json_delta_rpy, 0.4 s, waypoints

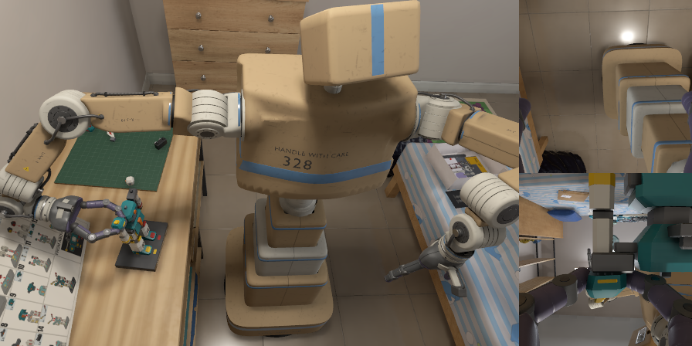R 183 -511 1017, 11 95 -29, -99 13 4, 24, tips 0 -19 144, 0 21 146. L 346 222 1025, 0 0 -100, 0 -100 0, 126, tips 0 75 146, 0 -74 147. Base. Camera 615 -227 1784, -61 9 -79, 6 100 7

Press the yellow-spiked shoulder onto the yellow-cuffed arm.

{"right": {"position": {"x": -1.3, "y": -1.7, "z": 0.8}, "rotation": {"roll": -1.4, "pitch": 0.0, "yaw": 0.2}, "grip": 0.08, "thumb": {"thumb_x": 0.0, "thumb_y": 40.4, "thumb_z": -26.6}, "index": {"index_x": 0.0, "index_y": -55.5, "index_z": -46.6}}, "left": {"position": {"x": 0.2, "y": -2.5, "z": 0.8}, "rotation": {"roll": 0.1, "pitch": 0.0, "yaw": 0.0}}, "base": {"forward": 0.5, "left": -0.1, "turn_left": 0.0}}
